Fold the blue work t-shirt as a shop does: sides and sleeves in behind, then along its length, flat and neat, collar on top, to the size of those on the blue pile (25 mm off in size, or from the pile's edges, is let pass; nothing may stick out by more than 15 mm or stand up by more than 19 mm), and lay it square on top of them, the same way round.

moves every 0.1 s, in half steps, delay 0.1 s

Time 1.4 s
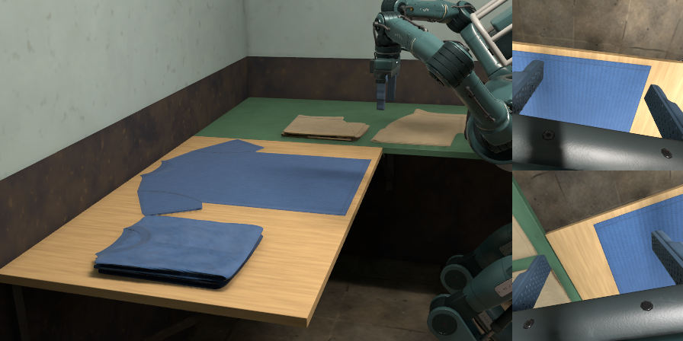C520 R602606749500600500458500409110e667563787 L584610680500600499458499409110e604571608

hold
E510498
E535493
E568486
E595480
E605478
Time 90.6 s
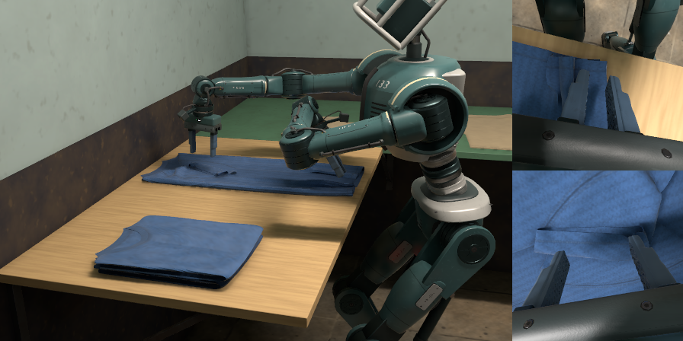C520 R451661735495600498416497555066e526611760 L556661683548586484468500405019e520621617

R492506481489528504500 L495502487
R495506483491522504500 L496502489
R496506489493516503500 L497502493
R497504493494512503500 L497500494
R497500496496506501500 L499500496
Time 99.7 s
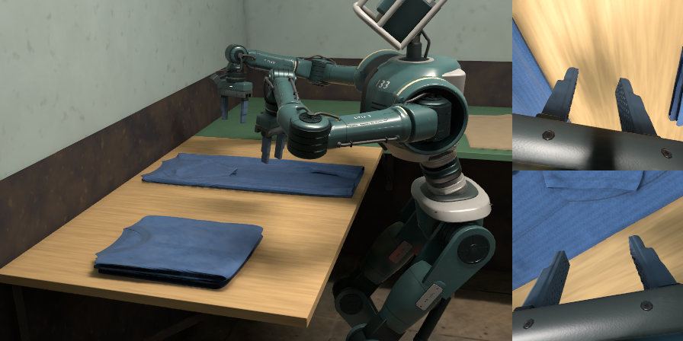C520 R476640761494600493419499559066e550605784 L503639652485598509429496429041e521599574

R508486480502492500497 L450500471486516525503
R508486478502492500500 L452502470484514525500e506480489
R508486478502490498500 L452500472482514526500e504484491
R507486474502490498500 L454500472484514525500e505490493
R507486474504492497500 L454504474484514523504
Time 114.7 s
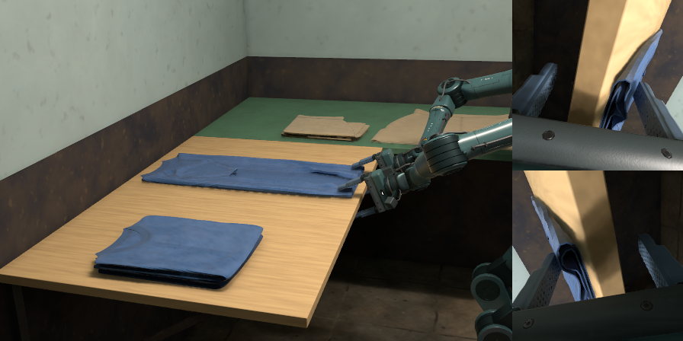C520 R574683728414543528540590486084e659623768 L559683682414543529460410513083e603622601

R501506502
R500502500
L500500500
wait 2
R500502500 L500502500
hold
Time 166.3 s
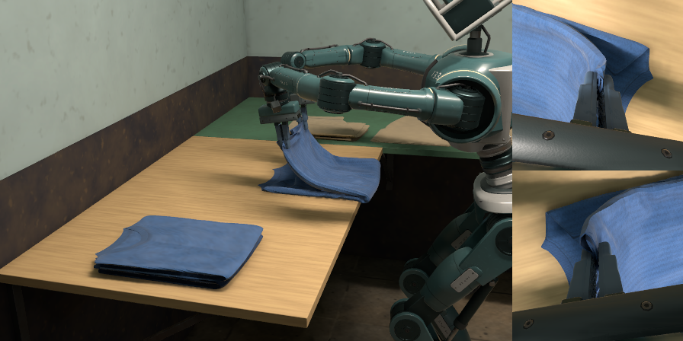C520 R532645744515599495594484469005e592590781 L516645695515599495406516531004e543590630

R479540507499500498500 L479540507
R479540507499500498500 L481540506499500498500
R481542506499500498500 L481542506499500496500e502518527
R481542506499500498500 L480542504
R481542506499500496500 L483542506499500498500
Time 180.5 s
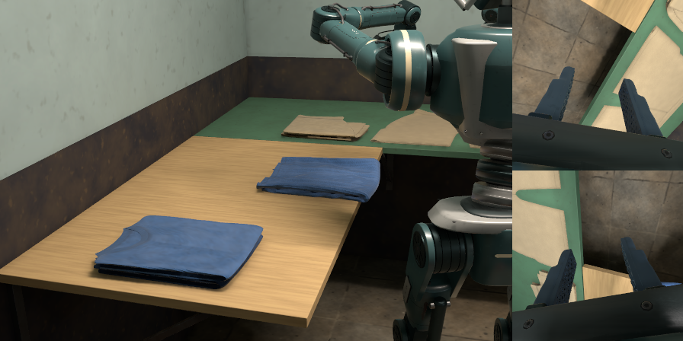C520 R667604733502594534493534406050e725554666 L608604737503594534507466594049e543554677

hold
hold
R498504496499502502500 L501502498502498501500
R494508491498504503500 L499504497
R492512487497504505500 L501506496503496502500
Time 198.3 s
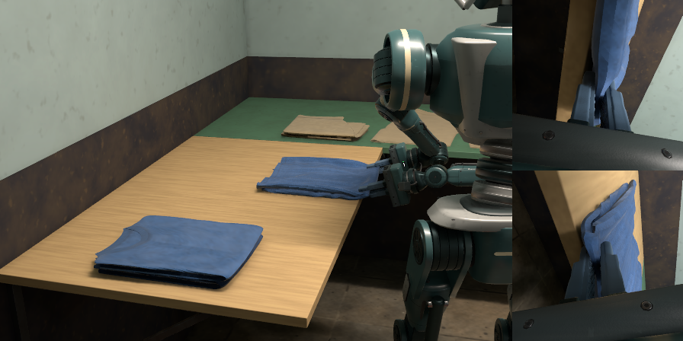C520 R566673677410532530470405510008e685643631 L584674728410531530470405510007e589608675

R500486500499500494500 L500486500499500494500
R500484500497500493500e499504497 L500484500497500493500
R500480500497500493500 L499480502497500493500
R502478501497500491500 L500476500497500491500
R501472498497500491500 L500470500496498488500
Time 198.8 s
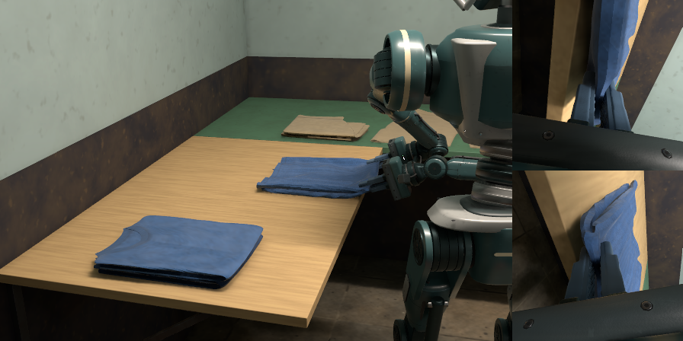C520 R566669677412537529465407512008e685644630 L583670728412537530465407512007e584603678

R501470498496500488500 L500468500496498488500
R503466499496498485500 L500466500496498488500
R503462499496498485500 L500462500495498487500
R503460499496498485500 L499460502496498485500
R501458498496498485500 L498458499496498485500
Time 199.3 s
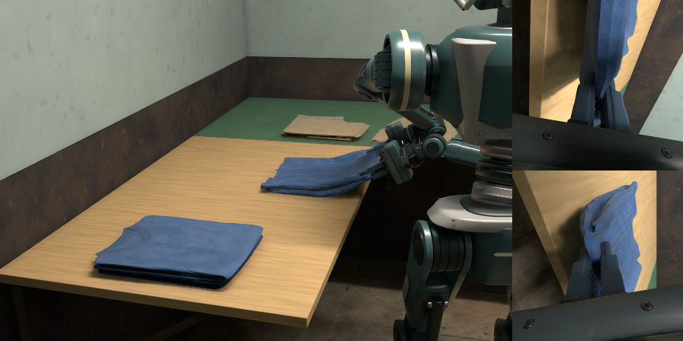C520 R567661676417549526454413515008e682644631 L583661728417548527454412515007e575594682

R503458499496498485500 L498456499496498485500
R503460499494498484500 L499458502494498484500e465458505
R503458499496498485500e482478534 L499458502494498484500
R503458499496498485500e482476534 L500458500496498485500
R504456498496498485500e480476533 L498456499496496485500
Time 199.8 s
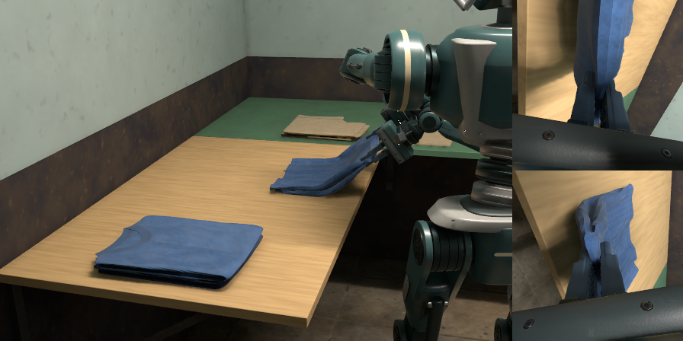C520 R568649676424561523441421517008e678640638 L583649728424561523442421518007e565583684

R504458498496498485500 L498456499496496485500e476462500
R506458499496496485500 L499456502496496485500e477454499
R506458499496496485500 L500458500497496486500e479460498
R506456499495496487500e487480515 L498458499497496486500e477466494
R506458499496496488500e479470527 L500456500496496485500e480462494
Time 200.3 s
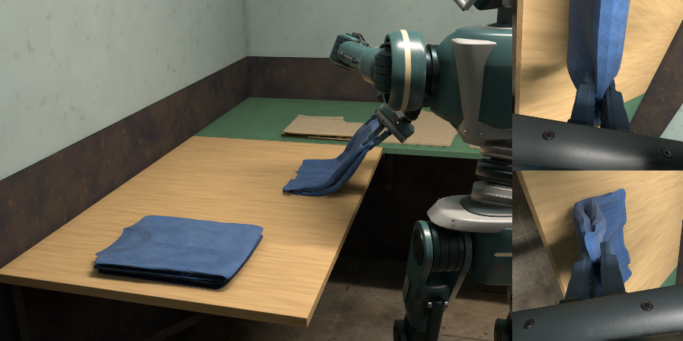C520 R569636676433572517430431518008e671631647 L583636728433572518430431518007e557571683

R508460498496496485500 L500458500496494485500e485460494
R508458498496496485500 L500456500497494486500e481464492
R509458497497494486500 L498458499496494488500e481474492
R508456498497494486500e486458534 L498458499496494488500e481478492
R508456498496494488500e494448542 L500458500497494486500
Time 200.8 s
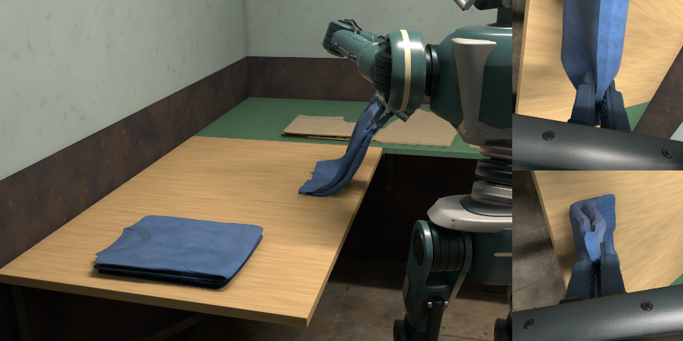C520 R571626675441580512422440516008e666624654 L583626727441580513422440517007e553564682

R509458497498494489500e498444542 L498458499499494487500
R509456497499494487500e499442540 L498456499498494489500e487470491
R509454497499494487500e497438539 L498454499498494489500e491462489
R510454500498494489500e498436535 L500454500499494487500e491466489
R511454498498494489500e499436530 L498454499498494489500e488474489
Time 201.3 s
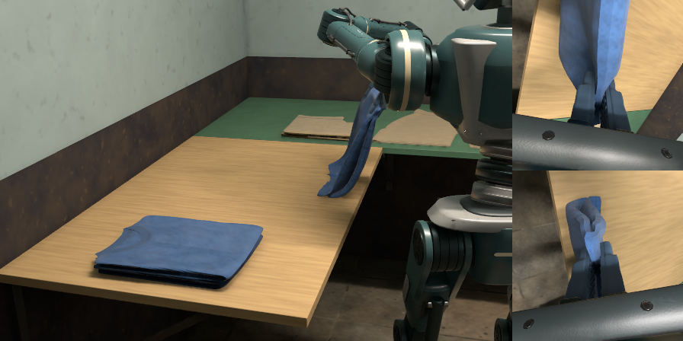C520 R574613675451587507414451512008e665606666 L582613727451587508414451513007e548555679

R511452498498494489500e501434527 L498452499498494489500e491470489
R511454498498492489500e500434524 L498454499498492489500e495466487
R513456499498492489500e503434521 L498454499500492490500e495468487
R514456497498492489500e505436518 L498458499500492490500
R516458498500492490500e507438514 L499460497501492488500
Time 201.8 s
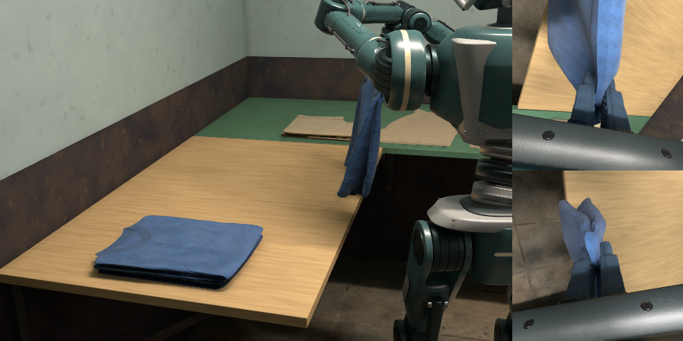C520 R577602674459591503409459508008e665592672 L582602727459591504409458508007e547548676

R517464497500490490500e511440512 L499464497499490487500
R518468495500490490500e510442510 L501466498500490490500
R519472496500490490500e510448507 L504472498500490490500e498484492
R523476499500490490500e515452506 L505478496500490490500e502482494
R526480498500492490500e518454505 L507480497500490493500e502486494
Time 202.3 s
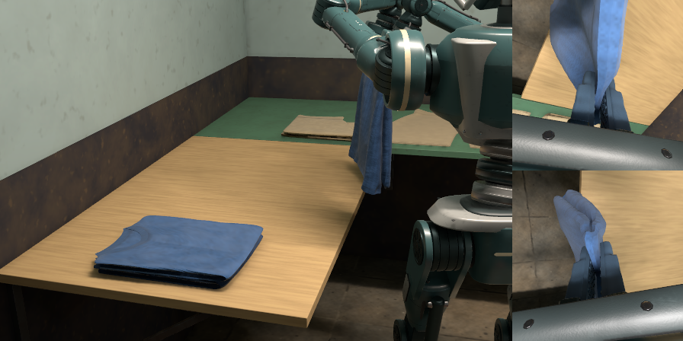C520 R583593673469595499405469499008e669573675 L582593726469595500405469499007e545543674

R526482498500492493500e519462503 L509482497500492493500e502488497
R526484498500492493500e518470502 L509484497500492493500
R523488499500492493500e516476501 L508486498500492493500
R520490499499492494500e512478501 L508490498502494494500
R517492500501494496500e514478500 L508492498501494496500
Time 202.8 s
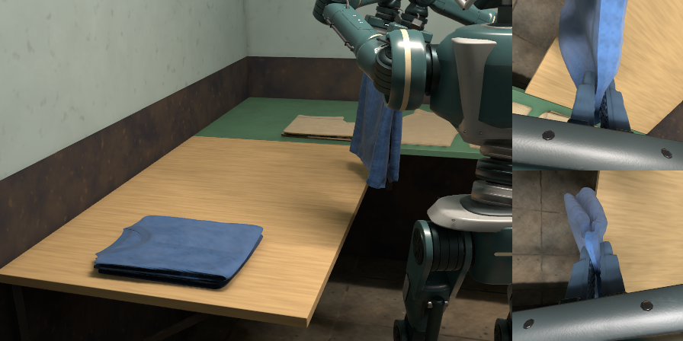C520 R589589673475597497404474492008e673565676 L584589726475597498404474492007e545541673

R514492500e514480500 L507494500
R508496498499498497500
hold
L498500499
hold
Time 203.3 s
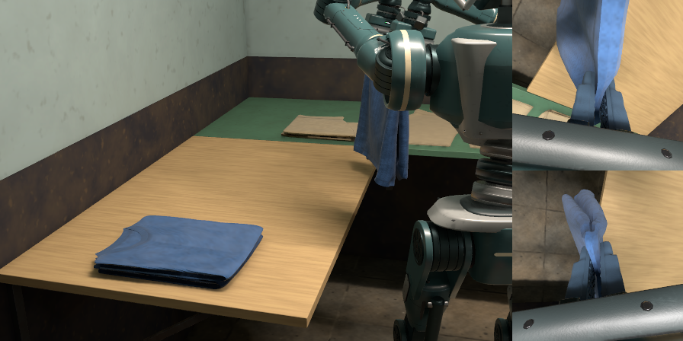C520 R591588673476597497403476490008e675563676 L585588726475597498404475491007e546541673

L500498500501498498500
hold
hold
hold
hold
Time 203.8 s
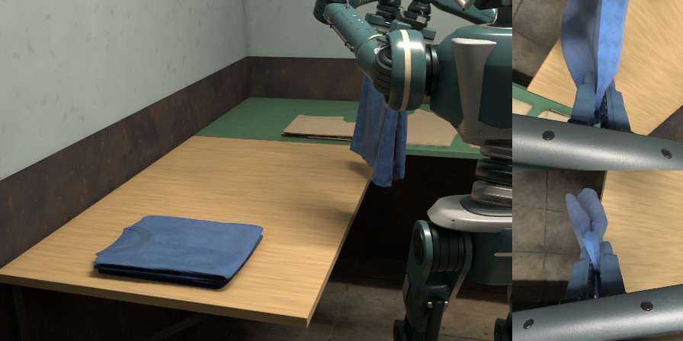C520 R591588673476597497403476490008e675563676 L585588726476597498403476490007e546541673

hold
hold
hold
hold
hold
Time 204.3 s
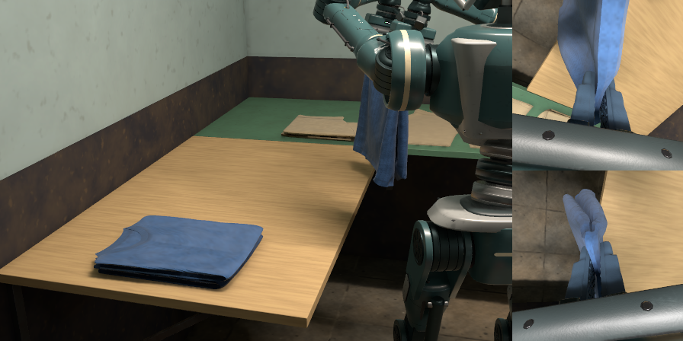C520 R591588673476597497403476490008e675563676 L585588726476597498403476490007e546541673

hold
hold
hold
hold
hold
R506496499503498499500 L504496498499498497500
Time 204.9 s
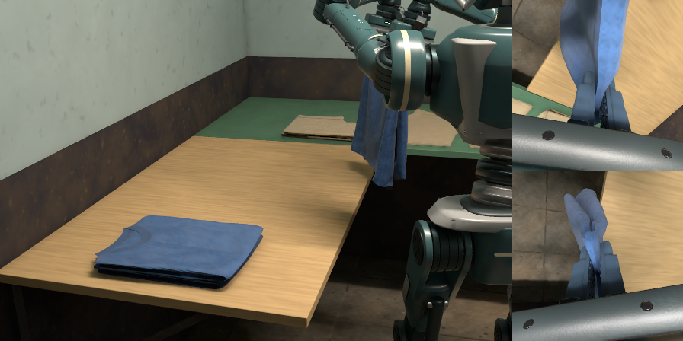C520 R591588673476597497403476490008e675563676 L585588726476597498403476490007e546541673

R513494499503496499500e514484500 L507494497501496496500
R519492501502494497500e520476499 L509490497501494496500
R524490500501494496500e516476498 L514490497501492496500
R530488499500492493500e520484499 L517488497502490494500
R537488499500488493500e522488500 L517486497500488493500
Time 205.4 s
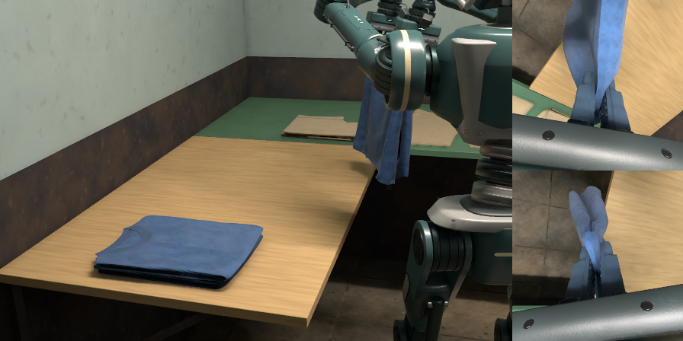C520 R595586673479598498403479486008e678559676 L588586725480598497403479485007e546541673

R544486499501486491500 L521484495501486491500
R552484499501486491500e536480497 L526486494501486491500
R556484499501484491500e546462493 L527486492503484492500
R560486500501482491500e554456488 L529484493503482492500
R563488499503480492500e553470490 L530486491503480492500
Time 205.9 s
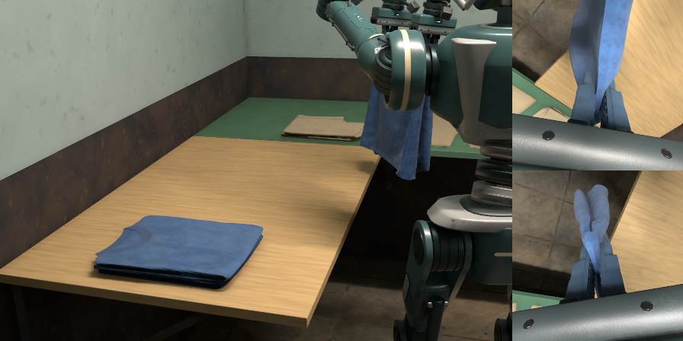C520 R610582673487599497405487470008e690551674 L595582723488599496405487470007e548539673

R565490500503480492500e554478488 L529490489503480492500
R569490501503480492500e556476485 L533490486503480492500
R573490499503480492500e562472479 L539490485503480492500
R576490498503478492500e565474476 L544490484502480494500
R578492499502478494500e565486476 L546492483503478495500
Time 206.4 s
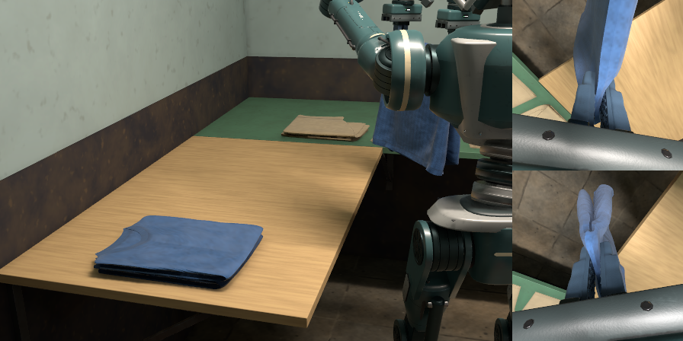C520 R627580673493600498411493454008e702546671 L603580720495600497411494454007e549538673

R579494501502480494500e565486472 L544492481503478495500
R577494501502480494500e563488471 L541492482503478495500
R571494502502478494500e558494472 L537494481503478495500
R564496505503476495500e553490468 L532496481502478497500
R555496508502476497500e543494471 L524496482502478497500
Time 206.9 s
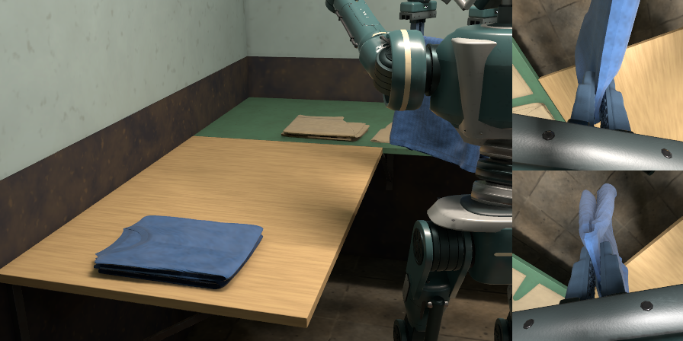C520 R647578674498600499422498437008e720542664 L614578715499600500422499437007e553535672

R545496509501478498500e532504481 L515496481502476497500
R533498512499478497500e522502486 L502498482501476498500
R523500516499476497500e515492486 L492498483500476500500
R518500517501474498500e511496491 L488498482500474500500
R515498517501474498500 L486498481498474499500
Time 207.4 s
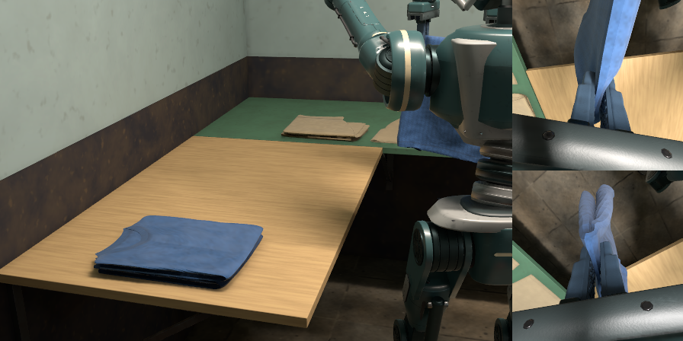C520 R658577678499600500440500420008e729542657 L616577709500600501440501420007e551532670

R514498519500474500500 L486500481498474499500
R511500522500474500500e505500496 L486502481500474500500
R511500522500474500500e503490492 L487500479500474500500
R510498521500474500500e502496497 L490498476500472500500
R510500521501474498500e501504503 L490498476500472500500
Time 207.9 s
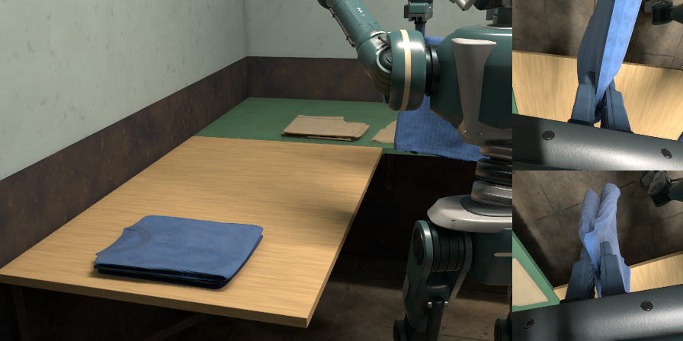C520 R661577683499600500461499408008e730542657 L612577704500600501462501408007e546531667

R509500523501474498500e498508506 L491500477500474500500
R505500521498476499500e497506505 L495500479500476500500
R505500518498478499500e498496499 L495500482500478500500
R506500516500480500500e498490496 L495498482500482500500
R504498515500482500500e498490496 L497498483500484500500
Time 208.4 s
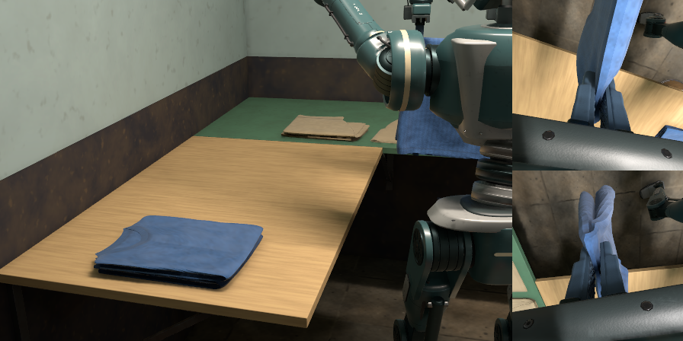C520 R662577689499600499482499402008e729542657 L611577698500600501482501402007e543529664

R503500514501486498500 L497500486498484499500
R501500513501488498500 L498500489498486499500
R500500510500490500500 L498500492500490500500
R501500506500492500500 L500498493500492500500
hold
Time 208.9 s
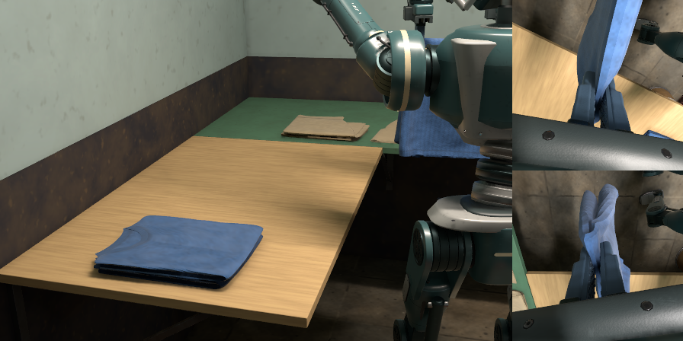C520 R663577692500600499492499400008e728542658 L610577695500600500493501400007e542528662

hold
hold
hold
hold
hold
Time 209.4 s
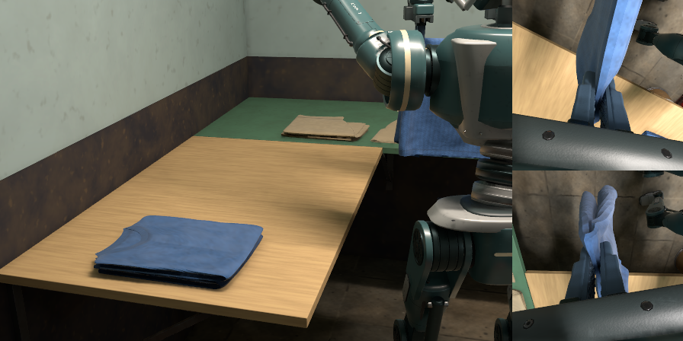C520 R663577692500600500493500400008e728542658 L610577695500600500493500400007e542528662

hold
hold
hold
hold
hold
